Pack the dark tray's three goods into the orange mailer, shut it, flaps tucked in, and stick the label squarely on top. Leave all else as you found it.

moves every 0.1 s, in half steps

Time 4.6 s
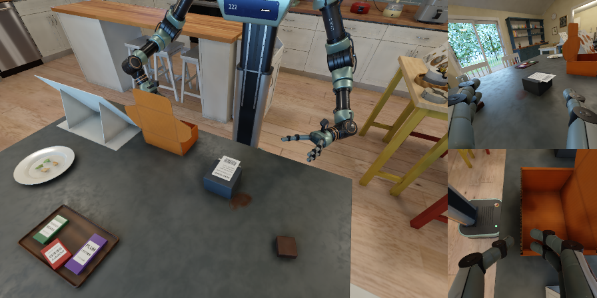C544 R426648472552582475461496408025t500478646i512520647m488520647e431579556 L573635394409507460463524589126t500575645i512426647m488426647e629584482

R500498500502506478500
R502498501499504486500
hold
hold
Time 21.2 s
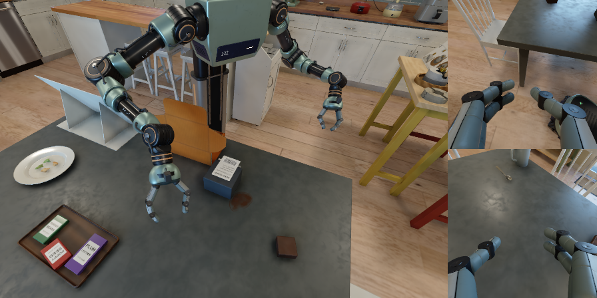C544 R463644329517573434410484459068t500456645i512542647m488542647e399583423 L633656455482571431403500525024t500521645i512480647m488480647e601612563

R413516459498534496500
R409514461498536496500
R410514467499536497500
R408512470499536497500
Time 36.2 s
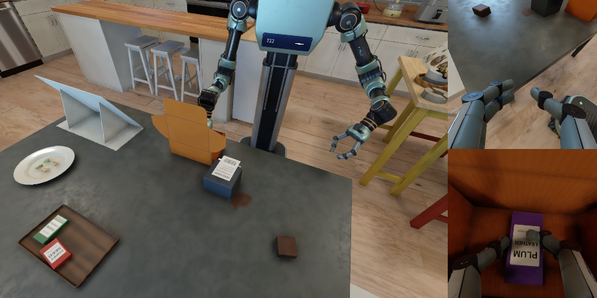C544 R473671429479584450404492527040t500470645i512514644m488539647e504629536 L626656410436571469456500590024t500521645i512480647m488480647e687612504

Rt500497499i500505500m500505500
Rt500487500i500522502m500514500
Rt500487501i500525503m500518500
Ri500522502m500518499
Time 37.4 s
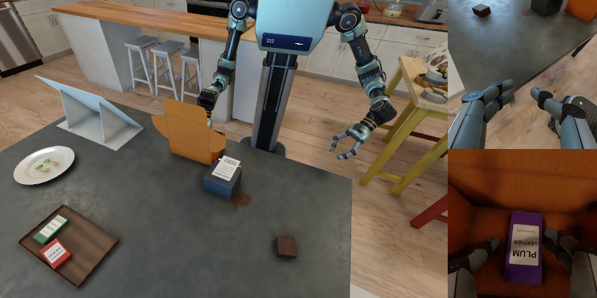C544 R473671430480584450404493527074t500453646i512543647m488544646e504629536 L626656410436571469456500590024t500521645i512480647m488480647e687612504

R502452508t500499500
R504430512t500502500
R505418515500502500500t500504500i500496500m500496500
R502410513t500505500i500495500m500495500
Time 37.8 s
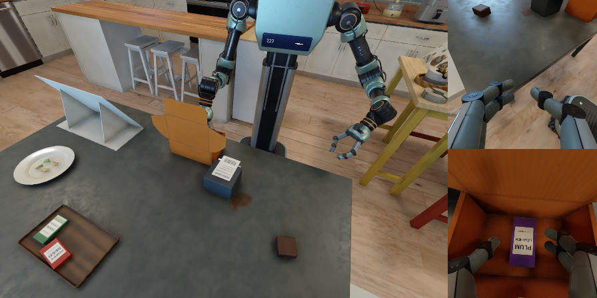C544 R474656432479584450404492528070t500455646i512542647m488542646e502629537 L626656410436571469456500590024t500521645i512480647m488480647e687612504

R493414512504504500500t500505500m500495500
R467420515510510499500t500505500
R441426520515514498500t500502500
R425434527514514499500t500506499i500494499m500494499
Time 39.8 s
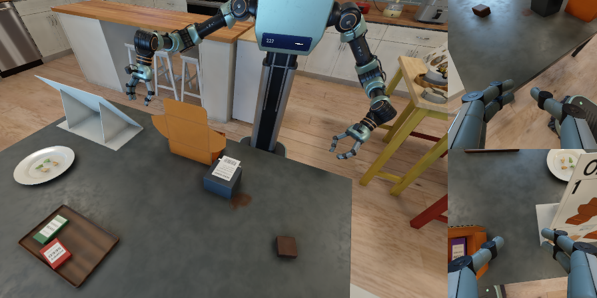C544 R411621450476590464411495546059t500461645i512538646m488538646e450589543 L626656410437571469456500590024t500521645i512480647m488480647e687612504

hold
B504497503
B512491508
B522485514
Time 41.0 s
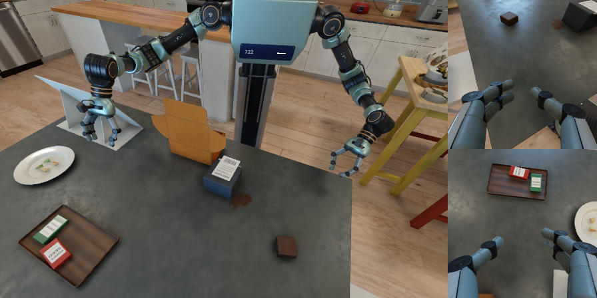C544 R397621378484590460404495528059t500461645i512538646m488538646e419589482 L616656382444571457439500579024t500521645i512480647m488480647e660612488

B554465535
B552467534
B547469531
B541473527
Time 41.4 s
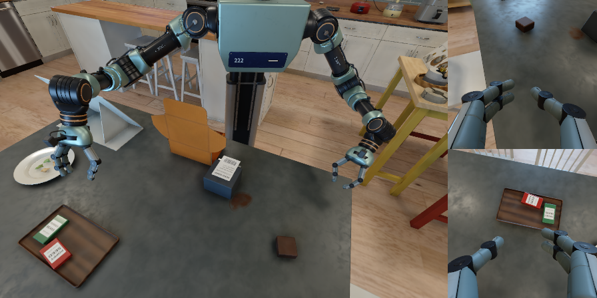C544 R396621343488590459402495518059t500461645i512538646m488538646e407589448 L614656368449571451432500573024t500521645i512480647m488480647e647612478

B533478521
B526483516
B516489511
B507495505
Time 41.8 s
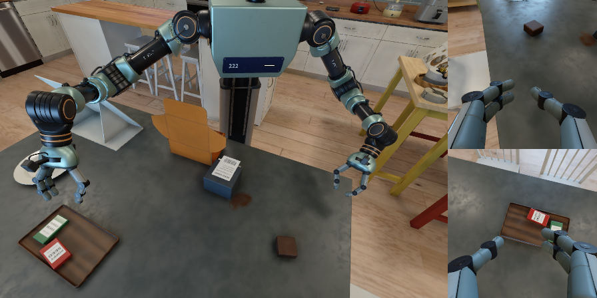C544 R397621327490590459401495514059t500461645i512538646m488538646e402589430 L613656361451571449429500570024t500521645i512480647m488480647e640612472

hold
hold
hold
hold
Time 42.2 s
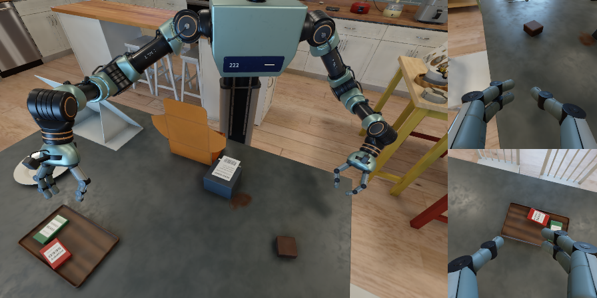C544 R397621328489590458401495514059t500461645i512538646m488538646e403589429 L613656362451571449429501570024t500521645i512480647m488480647e640612472

hold
hold
hold
hold
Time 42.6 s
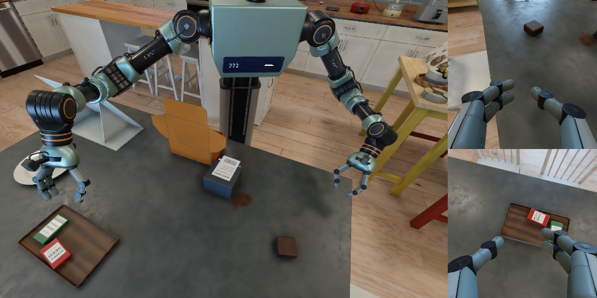C544 R397621328490590458401495514059t500461645i512538646m488538646e403589429 L613656362451571449429500570024t500521645i512480647m488480647e640612471

hold
R483516497493502503500
R463538492487504506500
R443556494479506508500
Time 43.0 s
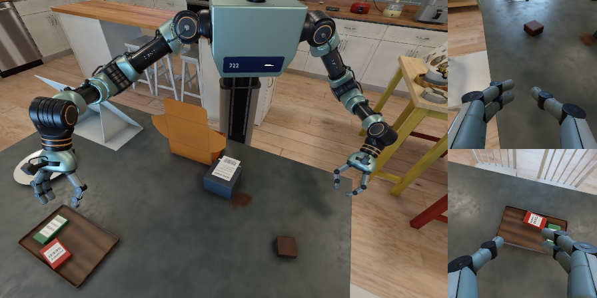C544 R392626326486587453402493516059t500461645i512538646m488538646e402589431 L613656362451571449429500570024t500521645i512480647m488480647e640612471

R428566496475506511500
R420570501472508511500
R421568506475508511500
R422570516479508508500
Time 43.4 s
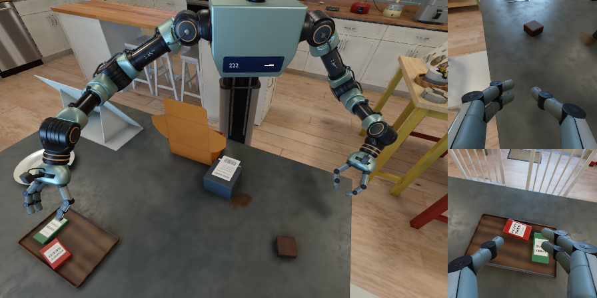C544 R374641326477576439403489523059t500461645i512538646m488538646e399589439 L613656362451571449429501570024t500521645i512480647m488480647e640612471

R427570524480510506500
R443554524486508503500
R462536521492506502500
R480516514
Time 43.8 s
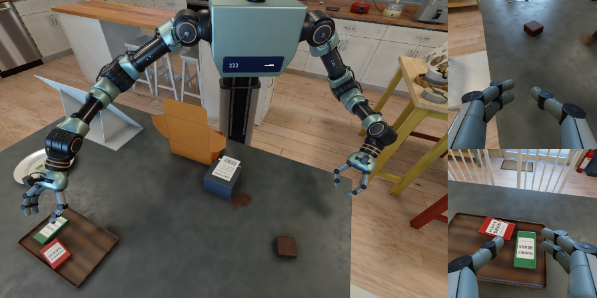C544 R363652330472570434405490530059t500461645i512538646m488538646e400592443 L613656362451571449429501570024t500521645i512480647m488480647e640612471

R493504508499502502500
hold
hold
hold
R502498501
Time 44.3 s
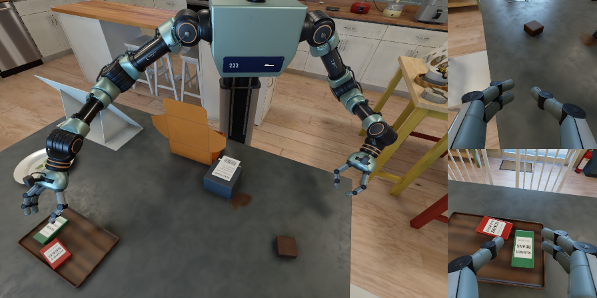C544 R363652330471570434405489530059t500461645i512538646m488538646e400592443 L613656362451571449429500570024t500521645i512480647m488480647e640612471

R500510500t500497500i500503500m500503500
R496532495
R494548491
R494552491498502499500
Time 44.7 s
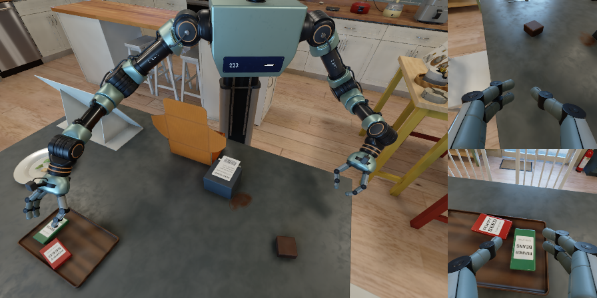C544 R362659329472570434405490530064t500459645i512540646m488540646e405598440 L613656362451571449429501570024t500521645i512480647m488480647e640612471

R496548495
R498540499
R501532503
R501530503
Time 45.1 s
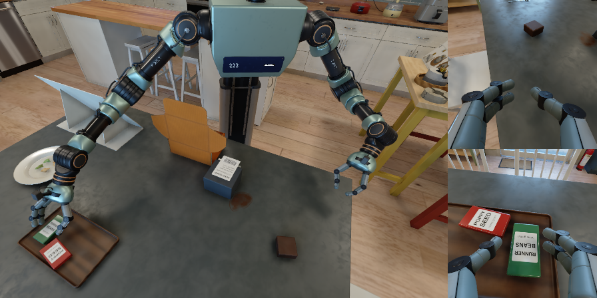C544 R361668328471569434405490531065t500459645i512540646m488541646e410603436 L613656362451571449429500570024t500521645i512480647m488480647e640612471

R501522503
hold
hold
Rt500504500i500496500m500496500
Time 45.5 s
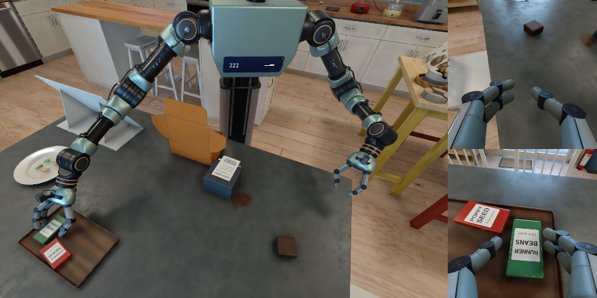C544 R361671328471569434405490531065t500459645i512540646m488541646e411604434 L613656362451571449429500570024t500521645i512480647m488480647e640612471

Rt500512500i500488500m500488500
Rm500488500
Rt500512500i500488500m500488500
Rt500511500i500489500m500488500
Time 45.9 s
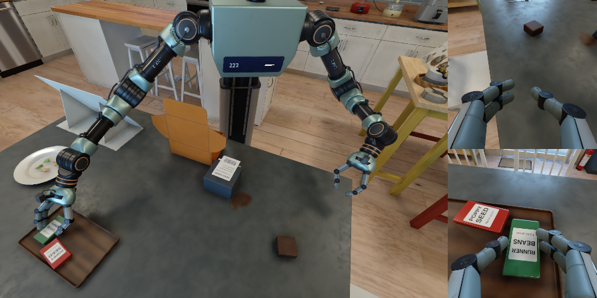C544 R361671328471569434405490531044t500470646i512527646m488534647e411604434 L613656362451571449429500570024t500521645i512480647m488480647e640612471

R502502501500500500500t500503499i500499500m500497500
Rt500507497i500498499m500492498
Rt500513495i500496498m500487497
Rt500514496i500493498m500486497
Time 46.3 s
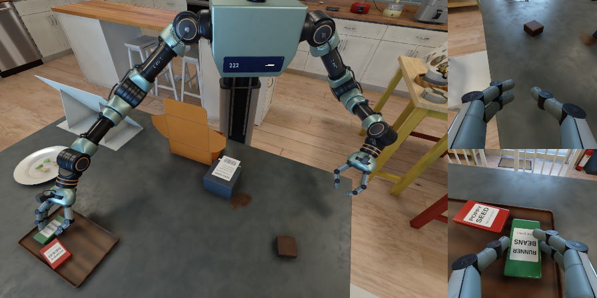C544 R361671328471569434405489531041t500472645i512524646m488535647e412604434 L613656362451571449429500570024t500521645i512480647m488480647e640612471

Rt500514496i500493498m500483497
hold
hold
Rm500483497
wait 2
R499480502
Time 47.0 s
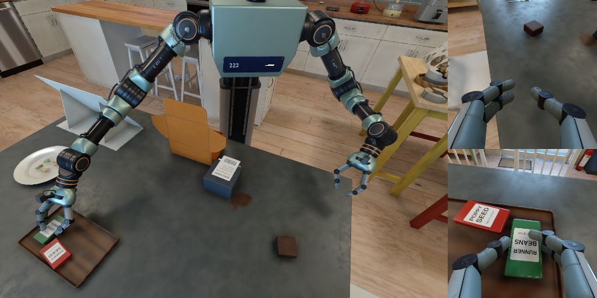C544 R361671328471569434405489531036t500473645i512517644m488535646e412604434 L613656362451571449429500570024t500521645i512480647m488480647e640612471

R501454503
R510428503500500496500t500513497m500481497
R526414504502500492500
R546408502508498491500
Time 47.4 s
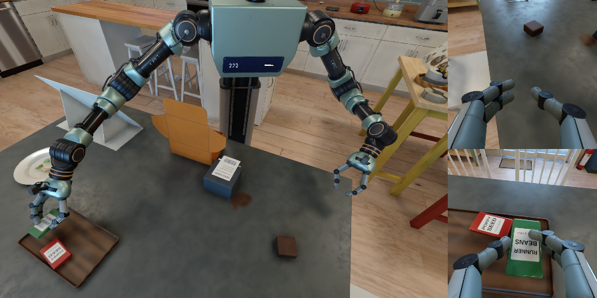C544 R363658328472571435405492531036t500473645i512517644m488536647e404597440 L613656362451571449429501570024t500521645i512480647m488480647e640612471

R559410499512496491500
R567412498515496495500
R571410499515498498500
R573412500513500498500
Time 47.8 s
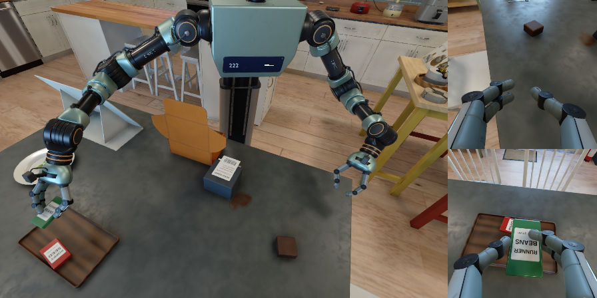C544 R375642328476577441404493528036t500474645i512517644m488536647e398587441 L613656362451571449429500570024t500521645i512480647m488480647e640612471

R572410501511502497500
R570410505510502499500
R571410510508500498500
R571414515507500497500
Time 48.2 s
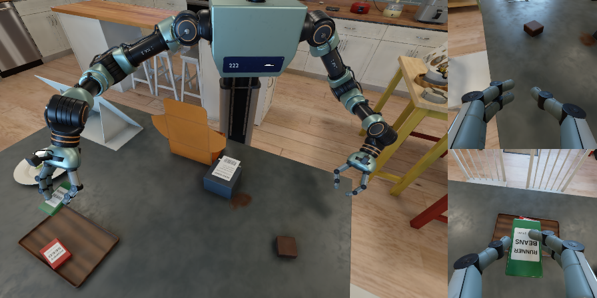C544 R390624329476582447405491529036t500474645i512517644m488536647e396582438 L613656362451571449429501570024t500521645i512480647m488480647e640612471

R572414520505500499500
R572416525504500498500
R568420527504500498500
R554434526
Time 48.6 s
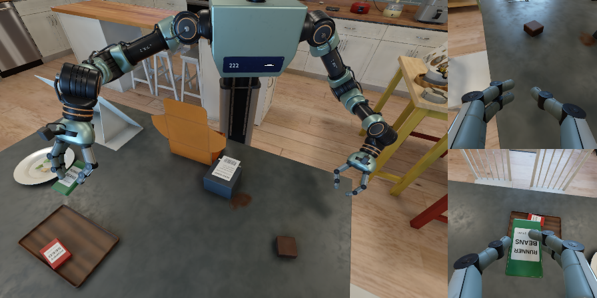C544 R407604334477584451405491529036t500474645i512517644m488536647e396580434 L613656362451571449429501570024t500521645i512480647m488480647e640612471

R541454520501498498500
R521476512501498498500
R506490506
hold
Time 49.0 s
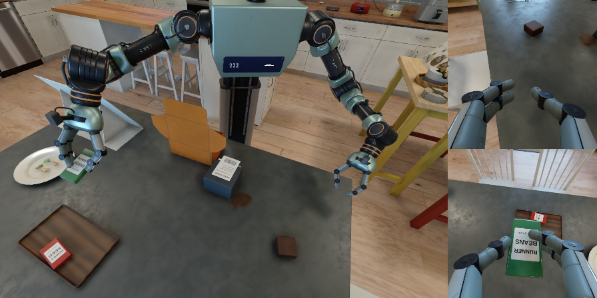C544 R413598336478584451404492528036t500474645i512517644m488536647e397580433 L613656362451571449429500570024t500521645i512480647m488480647e640612471

hold
hold
R501498503
R502498504
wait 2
R501498503
hold
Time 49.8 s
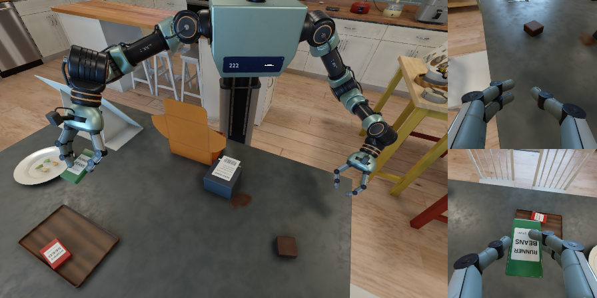C544 R413599336479585451404492528036t500474645i512517644m488536647e397580433 L613656362451571449429500570024t500521645i512480647m488480647e640612471

hold
B496503497
B488509492
B479515487
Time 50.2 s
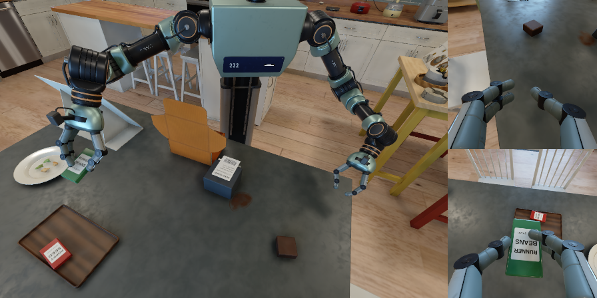C544 R413599337478585451404492528036t500474645i512517644m488536647e398580436 L613656362450571450429500570024t500521645i512480647m488480647e641612472

B470521482
Rt500511497m500480495 B463527476
B458532472
Rt500507498i500503501m500484496 B452536468
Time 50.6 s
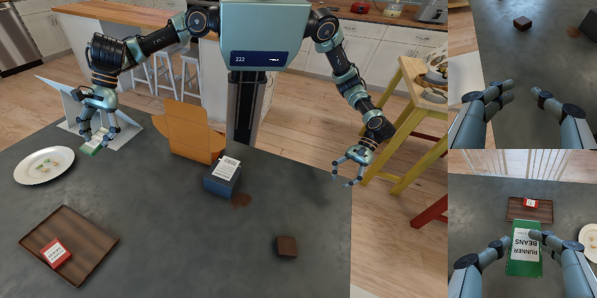C544 R413598363475585453407492535036t500473645i512517644m488536647e404579461 L615655374447571453434501575024t500521645i512480647m488480647e650612481

Rt500503500i500506502m500487498 B448538466
B446540465
Rt500507499i500502501m500487498 B445542464
Rt500510498i500499500 B446541465
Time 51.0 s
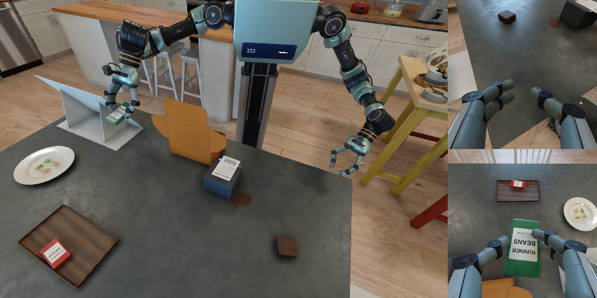C544 R417598400470584455411492545040t500471646i512522645m488534647e418580497 L619655389442571459442501582024t500521645i512480647m488480647e665612491

Rt500512497i500497499m500487497 B446541465
Rt500513496i500496499m500485497 B451537467
Rt500511497i500498499m500486497 B456533471
Rt500505499i500503501m500489498 B460529474
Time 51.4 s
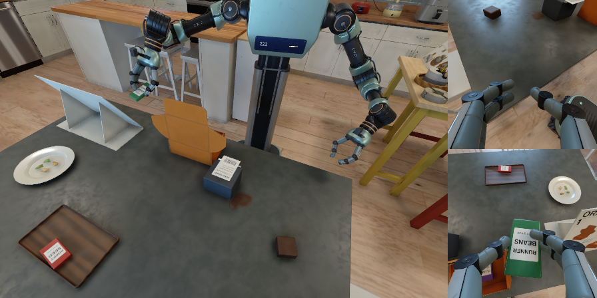C544 R424598430466584458415492552038t500472646i512519645m488535647e436580530 L624655402439570464450501586024t500521645i512480647m488480647e679612500

B468524479
B476518483
Rt500507498i500501500 B483512489
Rt500509498i500498500m500487498 B492505495
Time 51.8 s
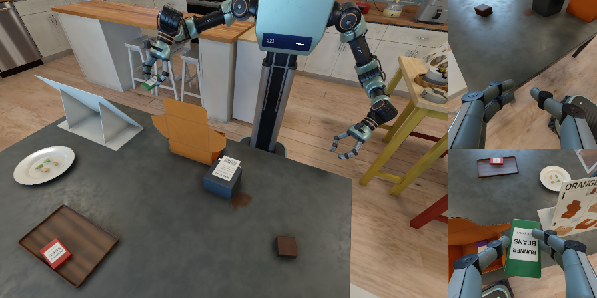C544 R430598451464584460419492557040t500471646i512522646m488535647e446580547 L628655410437570468455501589024t500521645i512480647m488480647e688612504

Rt500511497i500497499m500486497
Rt500512497i500496499m500484497
Rt500513496i500496498m500483496
Rt500514496i500496499m500482496
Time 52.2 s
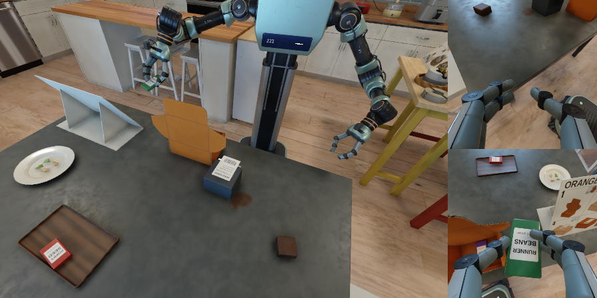C544 R429599451464585461419492558038t500472646i512519645m488535647e446580547 L627656410437571468455500590024t500521645i512480647m488480647e688612505

Rt500513496i500498499
Rt500508498i500503501m500486497
Rt500504499i500506502m500488498
hold
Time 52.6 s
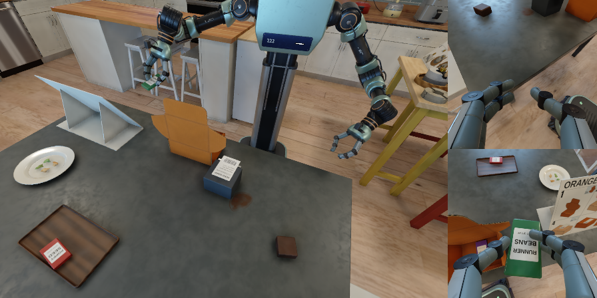C544 R430598451464584461419492558037t500472645i512518644m488535647e446580547 L627656410437571468455501590024t500521645i512480647m488480647e688612505

Rt500505499
Rt500508498i500500499m500488498
R513506498499496502500t500510498i500498499m500487498
R530522490497492505500t500512497i500497499m500486497
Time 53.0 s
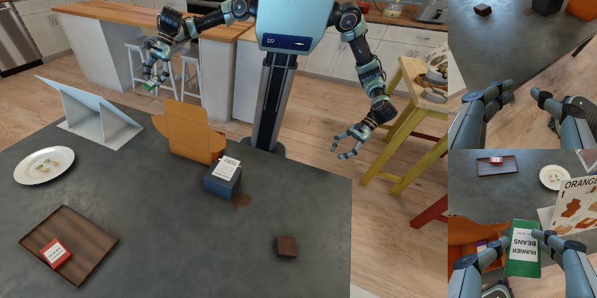C544 R430599451464584460418492557040t500471646i512521645m488534647e446581547 L627656410437571468455500589024t500521645i512480647m488480647e688612505

R548538482493486508500t500513497i500496500m500484497
R562550475491482506500t500514496i500496499m500483496
R572558474491480506500
R575562473492480505500t500508498i500502500m500486497
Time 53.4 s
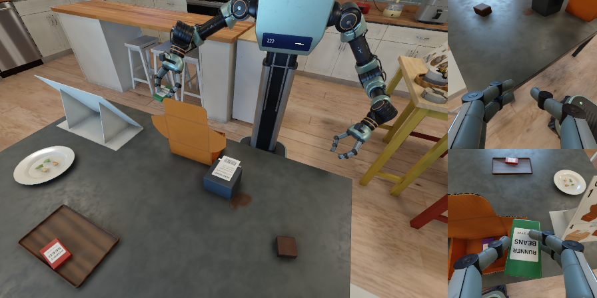C544 R443610445465580452412490547037t500472645i512517644m488535647e453595546 L627656410437571468455500589024t500521645i512480647m488480647e688612505

R573560476493482503500t500504499i500505501m500489498
R572562478497484501500
R572564478500484500500t500506499
R572564478501486498500t500508498i500501500m500488498
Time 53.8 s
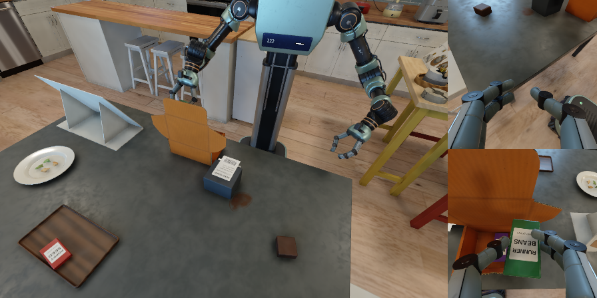C544 R458623440471579446407490536040t500471646i512522645m488535646e471614542 L627656410437571468455501589024t500521645i512480647m488480647e688612505

R572562481502488497500t500510498i500498500m500487498
R573560483504488498500t500512497i500497499m500486497
R561548488503490499500t500513496i500496499m500484497
R547536491503494499500t500514496i500496499m500483497
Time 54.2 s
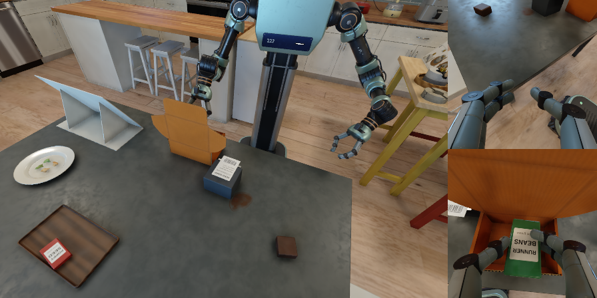C544 R473636436477580445404491527038t500472645i512519644m488535646e493626538 L627656410437571468455500589024t500521645i512480647m488480647e688612505

R525518497m500482496
R509506501501498498500
R501498503t500510498i500501501m500484497
Rt500505499i500505501m500488498
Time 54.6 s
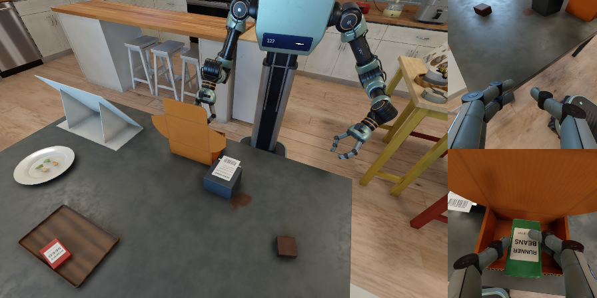C544 R477639435478581446404491526037t500472645i512517644m488535647e498628537 L627656410437571468455500590024t500521645i512480647m488480647e688612505

Rt500504499i500506501
hold
Rt500507498i500501500
R497498501t500509498i500499500m500488498
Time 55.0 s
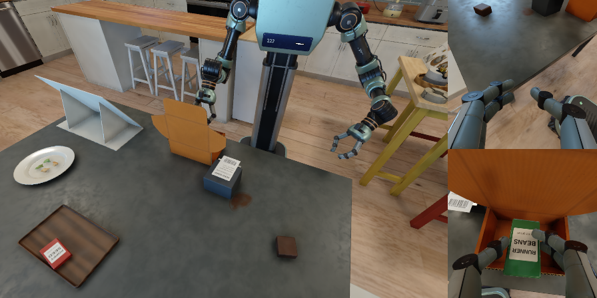C544 R477639435478581446404491526040t500471646i512522645m488534647e498628537 L627656410437571468455500589024t500521645i512480647m488480647e688612505

Rt500511497i500497499m500486497
Rt500513497i500496499m500485497
Rt500514496i500496499m500484497
Rt500514496i500496499m500483496
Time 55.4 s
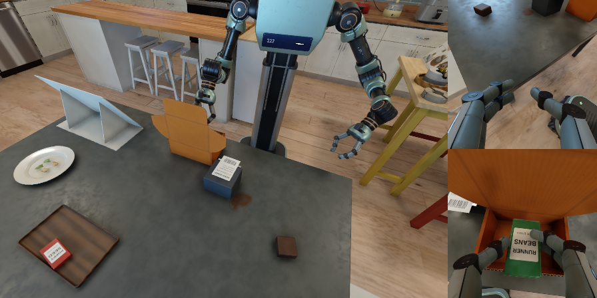C544 R476639435478581446404491526038t500472645i512519644m488535647e498628537 L627656410437571468455500589024t500521645i512480647m488480647e688612505

R497504501m500482496
R492520493500502500500t500514496m500481496
R486538485t500511498i500501501m500483497
R485548479498502499500t500506499i500505502m500487498
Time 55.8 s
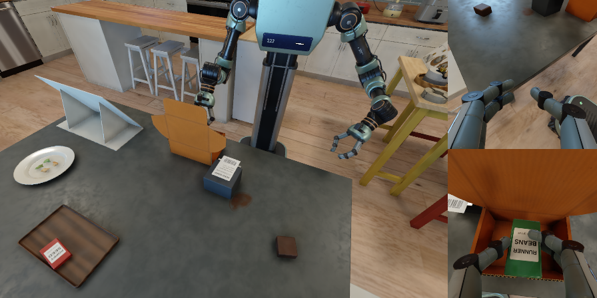C544 R475643433478581446404491527036t500472645i512517644m488535647e498628537 L627656410437571468455500589024t500521645i512480647m488480647e688612505

R485556482497502501500t500505499
R492562490499502502500t500508498i500503500
R497564498t500510497i500499499m500485497
R499558502t500512497i500497499m500484497
